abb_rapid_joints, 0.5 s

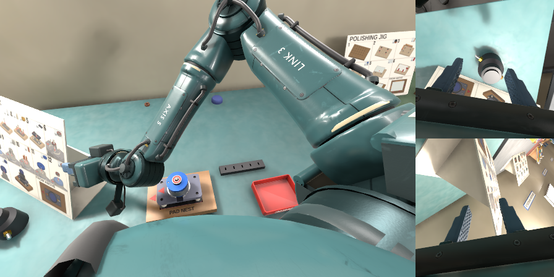R joints 105 7 -128 118 -1 -59 -24, 449 109 182, 70 62 -35, -41 76 51, 46. L joints 101 70 -106 102 -88 84 -10, 436 381 154, -1 0 -100, 64 76 0, 70. Torso joints 461. Base. Head -30 48. Camera 98 -40 527, 58 -33 -74, -50 -87 0
T_ROB_R: MoveAbsJ [104.8,6.5,-128.0,117.7,-0.5,-58.7,-23.7], vmax, fine, tool0;
T_ROB_R: g_MoveTo 46.5;
T_ROB_L: MoveAbsJ [101.0,70.5,-106.1,101.7,-87.5,84.2,-9.5], vmax, fine, tool0;
T_ROB_L: g_MoveTo 70.0;
Set_torso [461.1];
Set_base [0.0,0.0,0.0];
Set_head [-30.0,48.0];

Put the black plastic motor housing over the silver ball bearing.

T_ROB_R: MoveAbsJ [102.5,9.4,-129.7,115.2,-13.3,-52.4,-20.3], vmax, fine, tool0;
T_ROB_L: MoveAbsJ [100.8,70.4,-106.1,101.7,-87.6,84.1,-9.5], vmax, fine, tool0;
Set_torso [462.4];
Set_base [-0.1,0.2,0.0];
